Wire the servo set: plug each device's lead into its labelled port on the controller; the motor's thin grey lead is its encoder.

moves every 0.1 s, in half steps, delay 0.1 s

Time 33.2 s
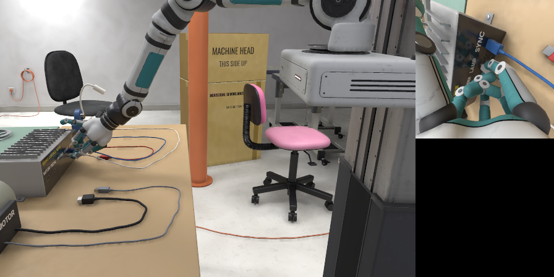C518 R391597503424565497557563448086t500382627i512495649m487483593r493511649l512504624e494475479

hold
hold
Ri506498501r496505501
hold
Ri506498500r496505500
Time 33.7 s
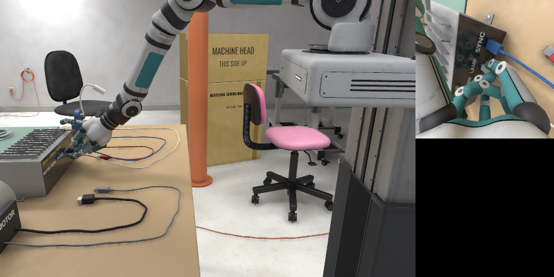C518 R390597503424565496557563448088t500382627i516495649m487483593r491514649l512504624e494475479

Ri506498500r496505500
Ri506498500
Ri504499499r498502499
hold
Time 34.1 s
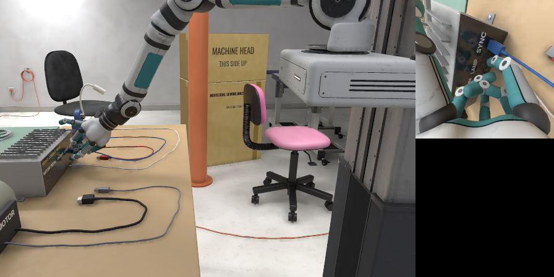C518 R390597503424565496557563448091t500382627i522493649m487483593r488518649l512504624e494476479

Ri499500498r500500498
hold
hold
R517498501498498501500r499500500
R532500502496498500500i501500500
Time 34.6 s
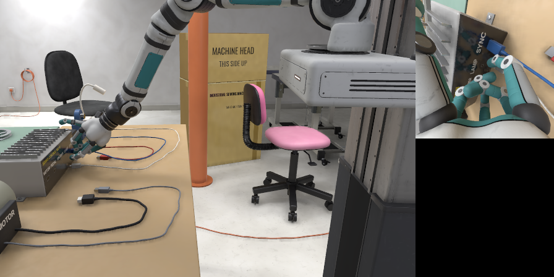C518 R391597503424565496557563448091t500382627i520493647m487483593r488518647l512504624e494475479

R534502502
R526504500496498500500
R514504501
R507502500498500501500
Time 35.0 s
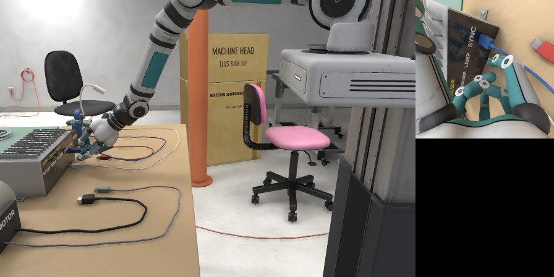C518 R396599504424565493558562446091t500382627i521493647m487483593r487517647l512504624e496474481

R502498499
hold
hold
R509498499500504500500
